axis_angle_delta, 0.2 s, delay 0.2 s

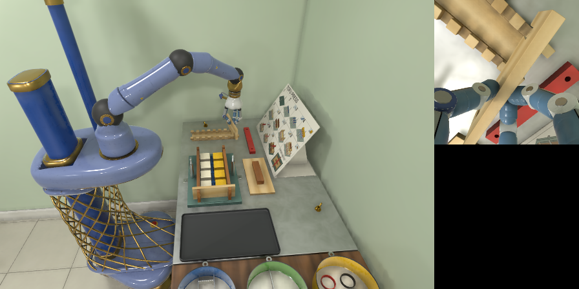R 577 253 104, -4 0 -100, 98 18 -4, 7, tips 0 -17 147, 6 6 144, -7 6 144. Base. Camera 420 -879 817, 5 80 -60, 100 -8 -2

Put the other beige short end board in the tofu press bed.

position: -4.8 -6.8 2.3; rotation: -0.03 -0.02 1.00 29.2; gripper: 0.0; thumb: 0.0 1.4 -0.7; index: -1.0 -0.8 -0.8; middle: 0.9 -0.7 -0.7
base: 0.0 0.0 0.0
